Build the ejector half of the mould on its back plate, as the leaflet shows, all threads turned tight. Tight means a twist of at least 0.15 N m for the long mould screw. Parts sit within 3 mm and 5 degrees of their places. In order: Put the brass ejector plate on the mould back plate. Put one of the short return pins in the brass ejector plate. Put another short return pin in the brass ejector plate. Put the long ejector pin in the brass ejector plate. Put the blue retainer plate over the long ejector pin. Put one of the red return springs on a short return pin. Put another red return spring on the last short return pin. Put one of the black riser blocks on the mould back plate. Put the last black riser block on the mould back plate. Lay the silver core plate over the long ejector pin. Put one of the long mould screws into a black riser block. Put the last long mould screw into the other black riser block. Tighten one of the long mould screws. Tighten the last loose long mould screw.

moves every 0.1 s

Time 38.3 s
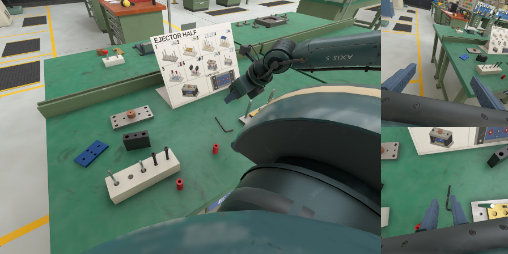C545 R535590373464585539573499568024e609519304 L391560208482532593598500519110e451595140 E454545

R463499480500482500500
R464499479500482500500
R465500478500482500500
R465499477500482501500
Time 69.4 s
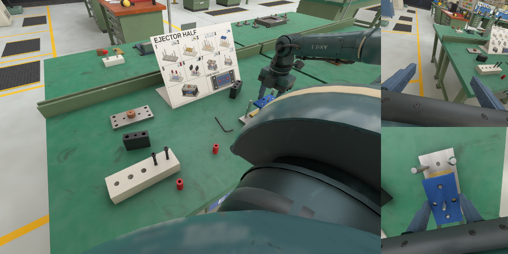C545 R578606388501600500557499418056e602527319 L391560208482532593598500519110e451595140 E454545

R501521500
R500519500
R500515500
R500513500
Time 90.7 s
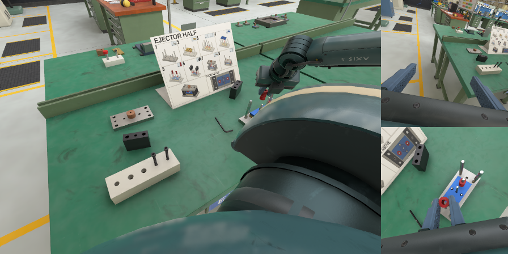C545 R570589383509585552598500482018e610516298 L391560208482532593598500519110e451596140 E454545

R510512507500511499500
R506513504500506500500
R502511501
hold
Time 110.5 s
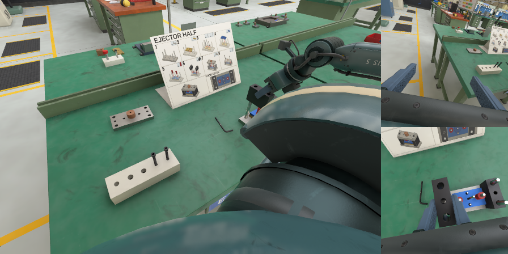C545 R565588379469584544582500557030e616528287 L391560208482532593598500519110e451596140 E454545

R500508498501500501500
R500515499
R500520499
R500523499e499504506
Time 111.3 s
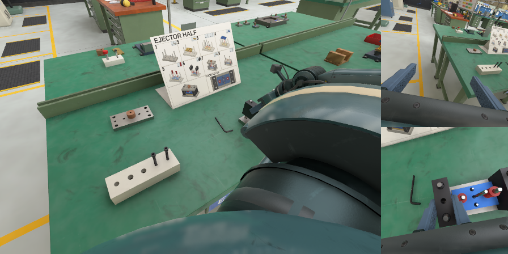C545 R565606379469584545582500557030e615531292 L391560208482532593598500519110e451596140 E454545

R501510498e499502503
R500506499e499501503
R500503499e500501501
Re500501500
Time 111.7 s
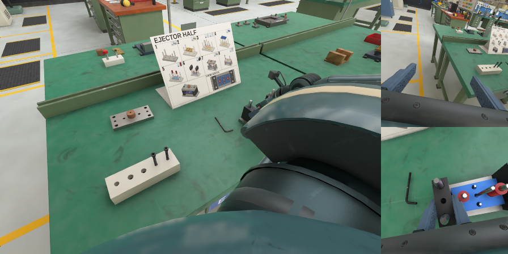C545 R565611379469584545582500557030e615532294 L391560208482532593598500519110e451596140 E454545

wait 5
R500496498
hold
hold
R500499499500501500510
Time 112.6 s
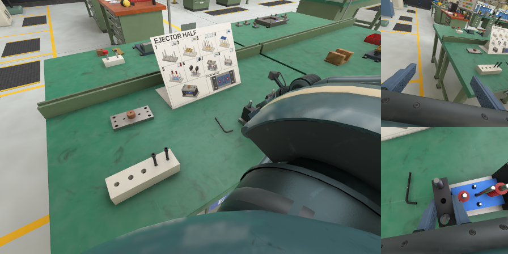C546 R565611379469584545582500557030e615532293 L391560208482532593598500519110e451596140 E454545

R500499499500501500504
R500499499500500500500
hold
R501499499
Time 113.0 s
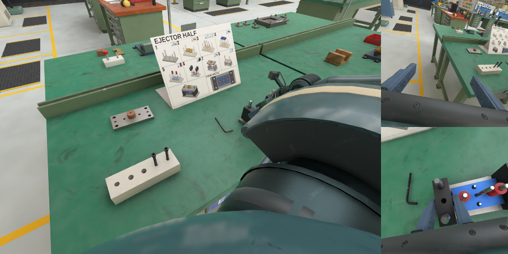C545 R565611379469584545582500557034e615532294 L391561208482532593598500519110e451596141 E454545

R500488499
R499474500
R494462500500498499500e502495489
R486457501500495499500e500498496
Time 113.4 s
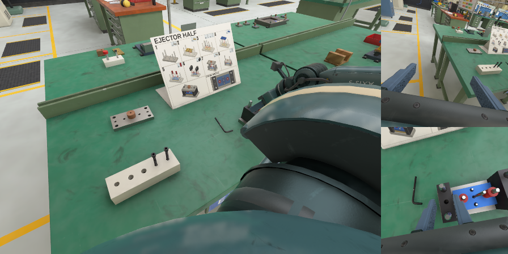C545 R564601379469584545582499558034e615530291 L391560208482532593598500519110e451596141 E454545

R468471502499489499500e498501511
R452491504499484498540e493504530
R444503505499482498540e488507541
R444505504499482498540e486508541
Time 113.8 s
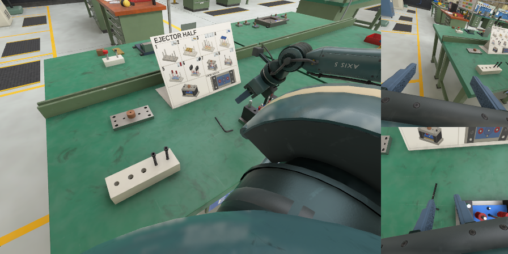C545 R546593380463585537568498573043e612531301 L391560208482532593598500519110e451595140 E454545

R444505503500482498540e482509542
R444506503500482498540e478511543
R445506503499481498540
R445505504499481498534
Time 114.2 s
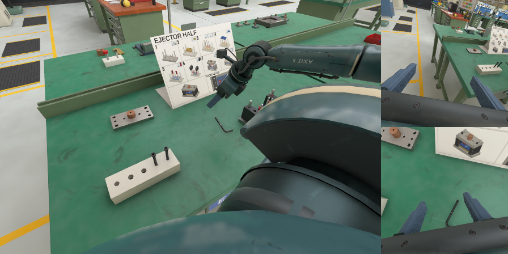C545 R522596381457587525545497589079e603536320 L391560208482532593598500519110e451596140 E454545

R445505504500482497500
R445506503500482497500
R446505503500482498500
R446505504499482498500
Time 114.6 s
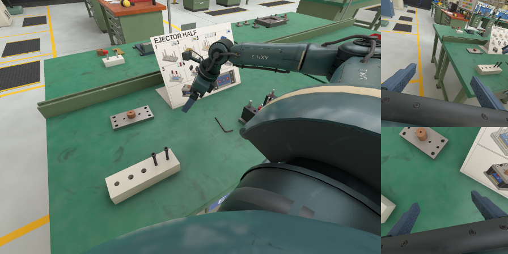C545 R498598382456589512519497598104e587541337 L391560208482532593598500519110e451596140 E454545

R446505504500482498500
R445505504500482498500
R446505504500482498500
R446505504500482498500e441507518
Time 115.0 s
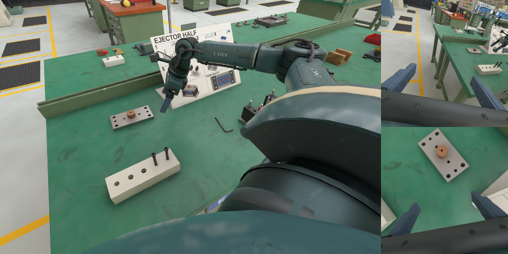C545 R474601384457590499492498600104e564547348 L391560208482532593598500519110e451596140 E454545

R446505504500482498500e436504514
R446505505500482498500
R448508505500483498500
R451511504500484498500
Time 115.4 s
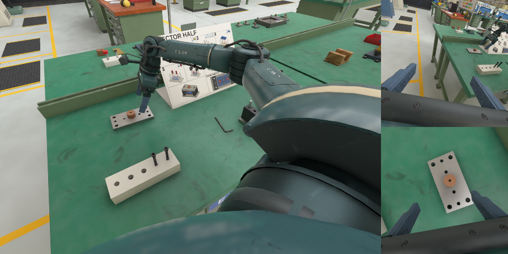C545 R451603385462592486465500594104e535549352 L391560208482532593598500519110e451596140 E454545

R465518503500488499500
R481526502501494499500
R494525502
R499516502501500500500
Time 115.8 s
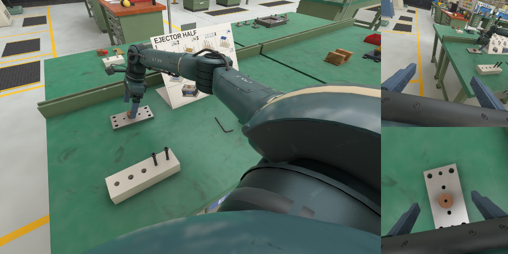C545 R440613386466592482454500589104e518553348 L391560208482532593598500519110e451596140 E454545

R500507501
hold
hold
hold
hold
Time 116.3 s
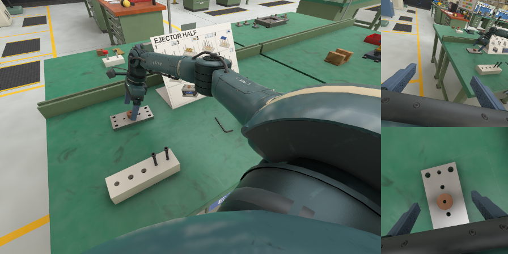C545 R440614386466592482454500589104e517554348 L391560208482532593598500519110e451596140 E454545

hold
R500500501
hold
R500500501
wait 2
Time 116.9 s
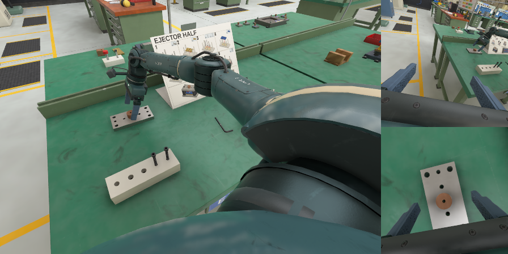C545 R440614386466592482454500589104e517554348 L391560208482532593598500519110e451596140 E454545

hold
R500509498500499500500
R500518497
R499520498499499500500
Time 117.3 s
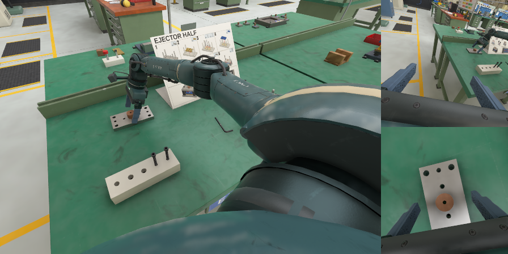C545 R440619386466592482453500588104e516556347 L391560208482532593598500519110e451596140 E454545

R499516500500499500460
R500511500500500500460
R500507500500500500460
R500504500500500500460
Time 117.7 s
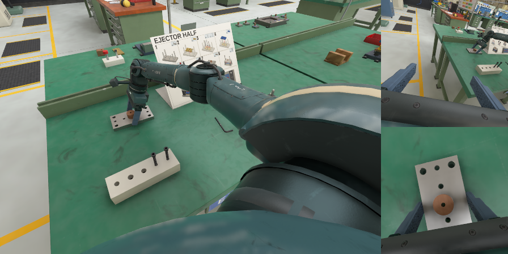C545 R440623386466592481453500588084e514558346 L391560208482532593598500519110e451596141 E454545

R500503500500500500490
R500503500500500500490
R500503500500500500490
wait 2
R500498500
R500493499
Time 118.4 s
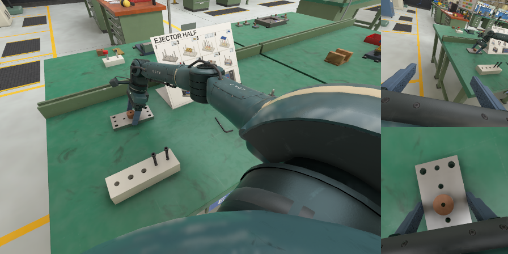C545 R440623385466592481453500588084e514558346 L391560208482532593598500519110e451596140 E454545

R500487499
R501480499500500500500
R502469500500502501500
R506463500500505501500
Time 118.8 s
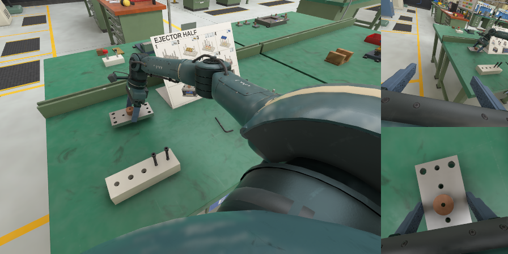C546 R441617385466592482455501589084e518555347 L391560208482532593598500519110e451596140 E454545

R515460500500511501500
R523465499500515501500
R527475498500517501500
R527484496499518501500
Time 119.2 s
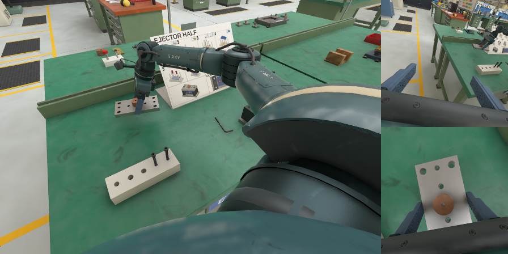C546 R451607385463593491477500597084e535550351 L391560208482532593598500519110e451596140 E454545

R526488497500519501500
R526489497500518501500
R527490497500518501500
R527490498500518501500
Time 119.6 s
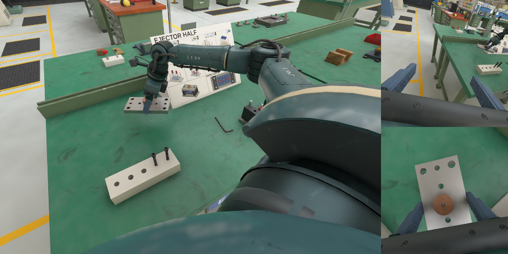C546 R462605384462592502505500600084e551548351 L391560208482532593598500519110e451596140 E454545

R527491498500518501500
R527490498500518501500
R528491498500518501500
R528491499500518500500
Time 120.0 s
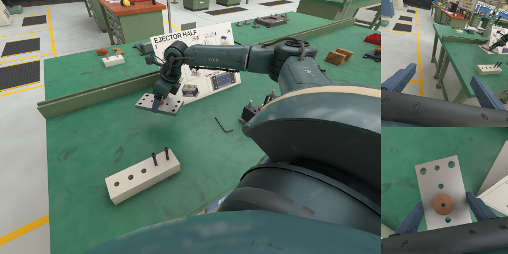C546 R474603384463592513532500595084e563546348 L391560208482532593598500519110e451596140 E454545

R527491500500519500500
R527490500500519501500
R527490500500518501500
R528491501500518500500
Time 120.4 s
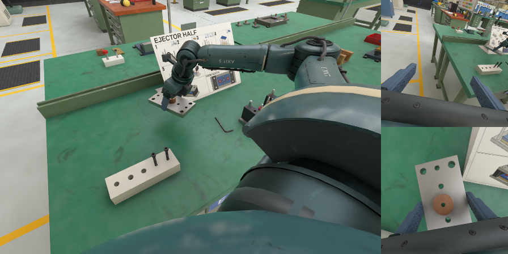C546 R486602385469592522558500582084e573544345 L391560208482532593598500519110e451596140 E454545

R527491503500518500500
R527491503500518501500
R527490503501518501500
R527490503501518500500
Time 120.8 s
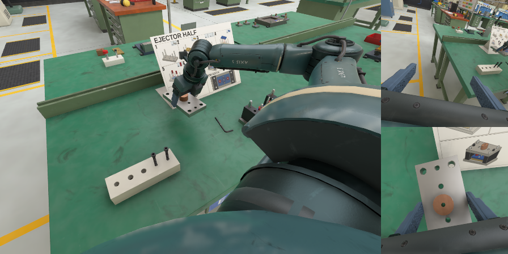C546 R497600387476592530578500563084e580543341 L391560208482532593598500519110e451596140 E454545

R526490504501518500500
R526491505500518500500
R526491506500518500500
R526490506501519500500
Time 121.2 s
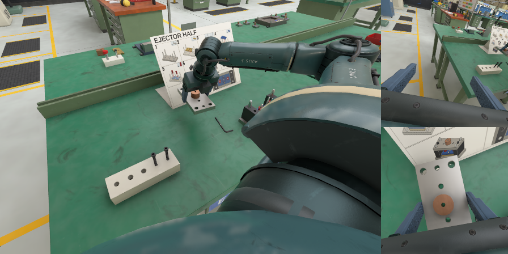C546 R509599390486592535592500539084e585541338 L391560208482532593598500519110e451596140 E454545

R526490506501519500500
R526490506501518500500
R526490508501518500500
R525490509501518500500
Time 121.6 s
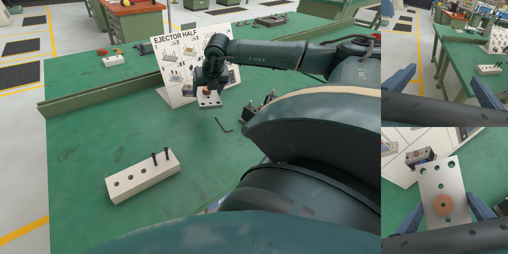C546 R520597394496592538599499511084e588541335 L391560208482532593598500519110e451596140 E454545

R526490509501518500500
R525490509501518500500
R525490509501519500500
R525490510501518500500
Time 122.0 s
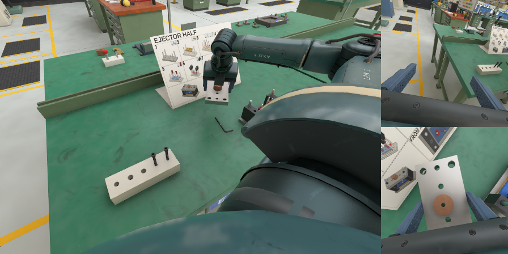C546 R531596398507592538598500483084e590540334 L391560208482532593598500519110e451596140 E454545

R525490511501518500500
R524490511501518500500
R523490511502518500500
R524490511502518499500
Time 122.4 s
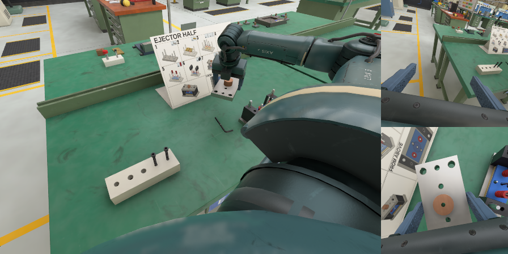C546 R542594404517592535590500457084e590540334 L391560208482532593598500519110e451596140 E454545

R524489511501519499500
R524490511501519500500
R523490511501518500500
R523490511501517500500
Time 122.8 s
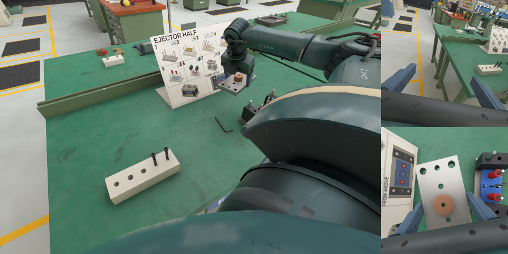C546 R553593409526592529574500433084e588540335 L391560208482532593598500519110e451596140 E454545

R521489511501517500500
R520490509501516499500
R514491506501511499500
R509492503501507499500
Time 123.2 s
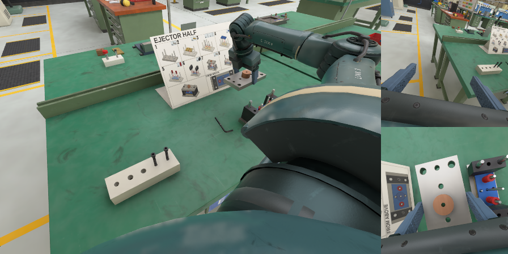C546 R560592413532592523559500419084e586541337 L391560208482532593598500519110e451596140 E454545

hold
R500493499
R499493498500500500500
hold
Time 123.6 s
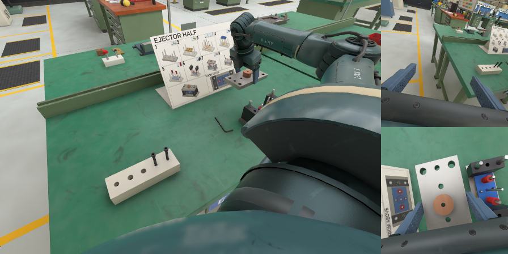C546 R561591414532592522557500418084e585541337 L391560208482532593598500519110e451596140 E454545

R499493498501500499500
hold
hold
hold
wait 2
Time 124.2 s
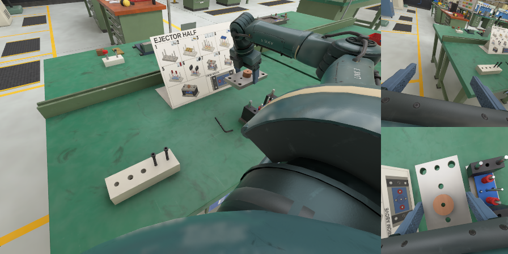C546 R561591414532592522557500418084e585541337 L391560208482532593598500519110e451596140 E454545

R499491498
hold
hold
hold
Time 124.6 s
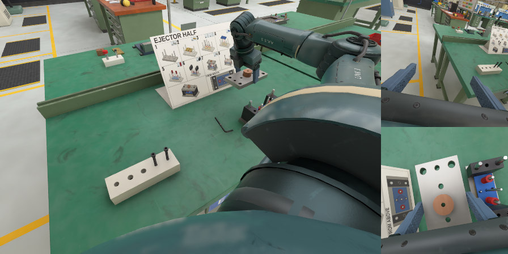C546 R561591413532592522557500418084e585541337 L391560208482532593598500519110e451596140 E454545

R502494494
R505494488
R510494482
R512495479
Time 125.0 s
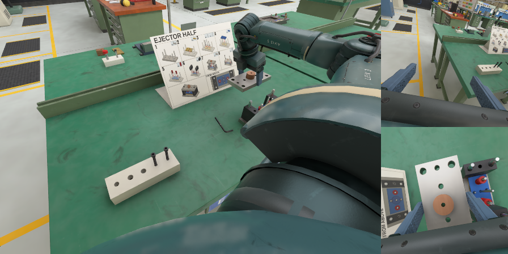C546 R564591409533592523557500418084e589540334 L391560208482532593598500519110e451596140 E454545

R514495478
R513495478
R513495477
R513495477
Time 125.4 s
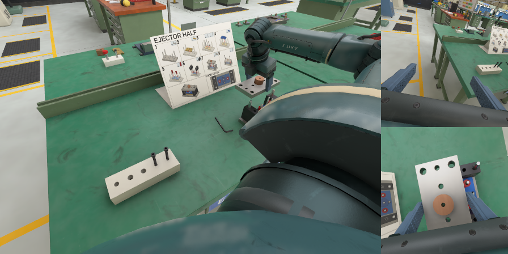C546 R571592400533592523558500418084e597537327 L391560208482532593598500519110e451596140 E454545

R514495477
R514495478500501500500
R513495479
R511496481
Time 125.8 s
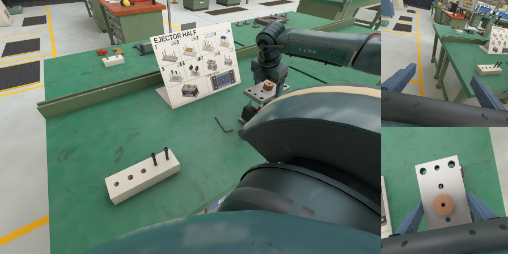C546 R577592391532592522557500418084e604534318 L391560208482532593598500519110e451596140 E454545

R507497486500500499500
R504499491
R501500495
R500502497
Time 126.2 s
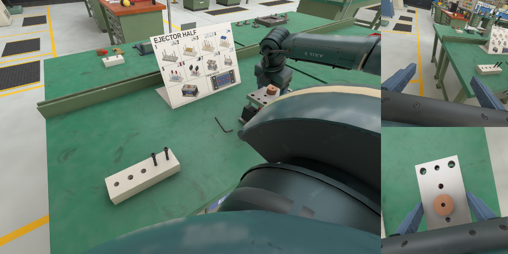C546 R579595388533592522557500418084e606533315 L391560208482532593598500519110e451596140 E454545

R500502498
R499503498
R499504499
R498505499
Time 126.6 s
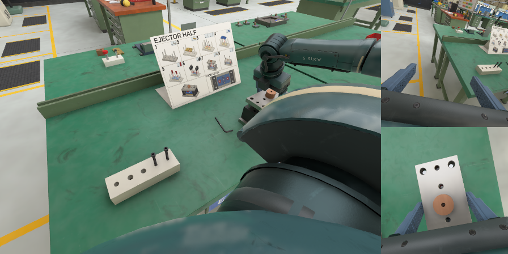C546 R579599388533592522557500418084e605533315 L391560208482532593598500519110e451596140 E454545

R499507498
R499507497
R499505497
R499503497
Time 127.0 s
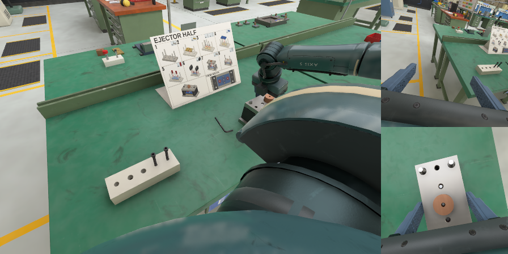C546 R579604388533592522557500418084e605533316 L391560208482532593598500519110e451596140 E454545

hold
hold
hold
R500500498500500500510
hold
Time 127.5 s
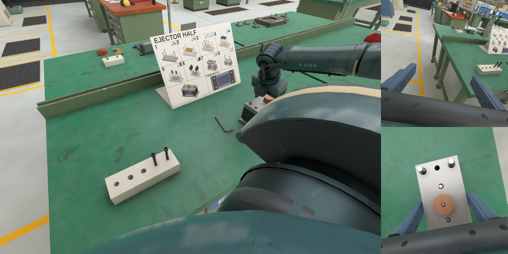C545 R579604388533592523557500418090e605533317 L391560208482532593598500519110e451596140 E454545

R500501498499500500500
hold
R500494500e501504499
R500481500
